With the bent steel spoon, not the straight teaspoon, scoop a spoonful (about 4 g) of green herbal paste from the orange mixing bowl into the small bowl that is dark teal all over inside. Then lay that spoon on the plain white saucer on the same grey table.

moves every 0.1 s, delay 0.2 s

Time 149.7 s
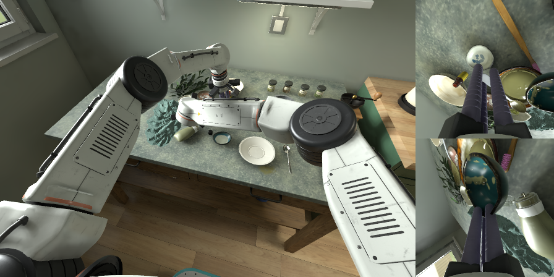C549 R485648419490568573571556458010e561568313 L527648435522597514441524423018e465562342

L500505497499500491500
L500502497499500493500
hold
L500500498500500498500
hold
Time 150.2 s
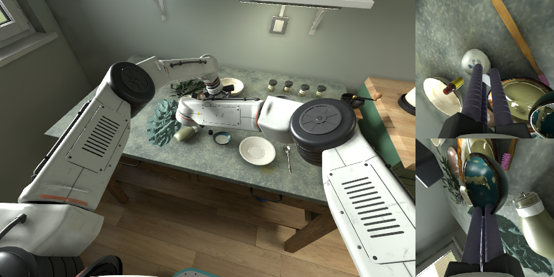C549 R486648419491568573571556458010e561568313 L527655434538592511446532422018e457567344

L500496498500500501500
L501484499501500508500
L502473500502500514500
L502478498502500512500
L501491497
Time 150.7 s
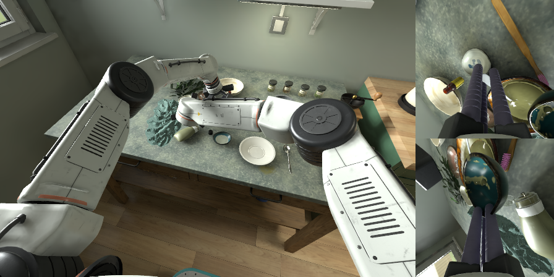C550 R486649419491568573571556457010e562568312 L527653434535593512445530422018e459565344

hold
hold
hold
hold
hold
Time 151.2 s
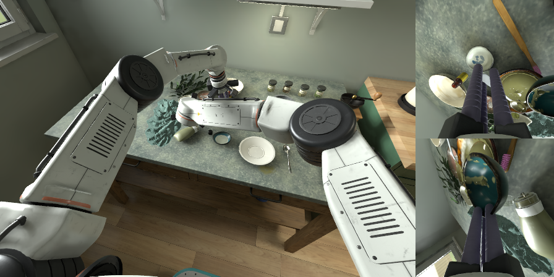C549 R485648419491568573571556457010e561568313 L527648435525596513442526423018e464561343

hold
hold
hold
hold
hold
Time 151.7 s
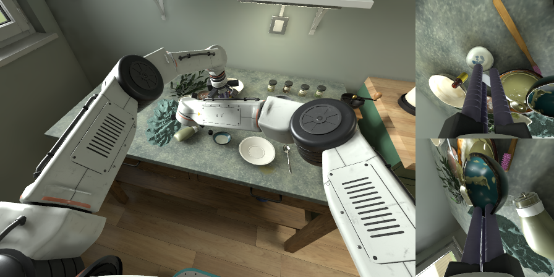C549 R485648419490568573571556458010e561568313 L527648435525596513442526423018e464561343

hold
hold
hold
hold
hold
